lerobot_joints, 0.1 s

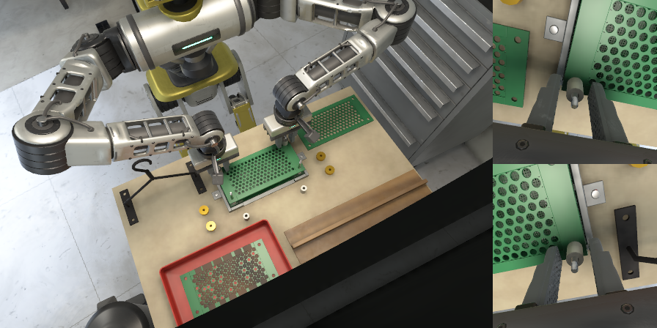R joints 113 24 -118 122 100 -65 90, 327 -68 51, 0 0 -100, -1 -100 0, 30. L joints 95 43 -100 128 89 -83 84, 327 130 51, -1 0 -100, 0 -100 0, 30. Torso joints 349. Base. Camera 705 -120 850, -41 14 -90, 43 90 -5
{"right_j1.pos": 113.4, "right_j2.pos": 24.5, "right_j3.pos": -117.6, "right_j4.pos": 122.1, "right_j5.pos": 100.3, "right_j6.pos": -64.6, "right_j7.pos": 90.3, "right_grip.pos": 27, "left_j1.pos": 95.1, "left_j2.pos": 43.4, "left_j3.pos": -99.6, "left_j4.pos": 127.8, "left_j5.pos": 89.5, "left_j6.pos": -82.9, "left_j7.pos": 84.0, "left_grip.pos": 27, "t1.pos": 348.8, "forward.pos": 0.0, "left.pos": 0.0, "turn_left.pos": 0.0}

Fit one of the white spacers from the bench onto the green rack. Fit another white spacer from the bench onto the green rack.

{"right_j1.pos": 113.4, "right_j2.pos": 24.5, "right_j3.pos": -117.6, "right_j4.pos": 122.1, "right_j5.pos": 100.4, "right_j6.pos": -64.7, "right_j7.pos": 90.3, "right_grip.pos": 27, "left_j1.pos": 95.2, "left_j2.pos": 43.4, "left_j3.pos": -99.5, "left_j4.pos": 127.8, "left_j5.pos": 89.6, "left_j6.pos": -83.0, "left_j7.pos": 84.0, "left_grip.pos": 27, "t1.pos": 348.9, "forward.pos": -0.1, "left.pos": 0.0, "turn_left.pos": 0.0}
